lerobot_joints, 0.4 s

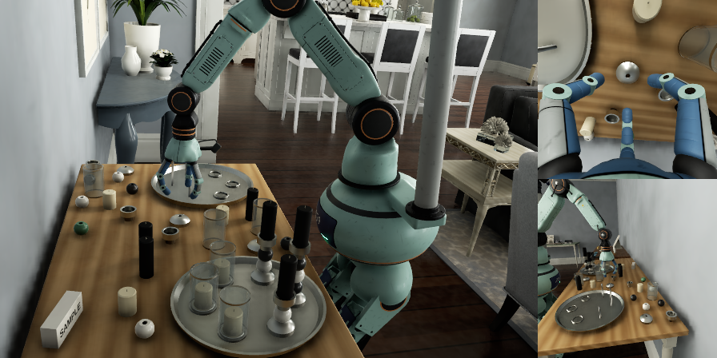R joints 12 30 109 3 34 -82, 444 -96 103, -1 0 -100, 38 93 0, 68, tips 0 -45 146, 35 20 146, -35 20 146. Torso joints 280. Base. Camera 521 1090 650, -24 -89 -39, -97 22 9
{"j1.pos": 11.7, "j2.pos": 29.7, "j3.pos": 109.2, "j4.pos": 2.6, "j5.pos": 33.9, "j6.pos": -81.7, "grip.pos": 48, "thumb_x.pos": 0.0, "thumb_y.pos": -44.7, "thumb_z.pos": 146.3, "index_x.pos": 35.1, "index_y.pos": 20.1, "index_z.pos": 146.2, "middle_x.pos": -35.1, "middle_y.pos": 20.1, "middle_z.pos": 146.2, "t1.pos": 279.8, "forward.pos": 0.0, "left.pos": 0.0, "turn_left.pos": 0.0}

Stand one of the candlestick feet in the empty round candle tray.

{"j1.pos": 11.5, "j2.pos": 35.5, "j3.pos": 108.1, "j4.pos": 3.2, "j5.pos": 29.0, "j6.pos": -78.3, "grip.pos": 52, "thumb_x.pos": 0.0, "thumb_y.pos": -45.0, "thumb_z.pos": 147.2, "index_x.pos": 39.4, "index_y.pos": 23.0, "index_z.pos": 147.0, "middle_x.pos": -39.4, "middle_y.pos": 23.0, "middle_z.pos": 147.0, "t1.pos": 279.9, "forward.pos": -0.2, "left.pos": 0.0, "turn_left.pos": 0.0}
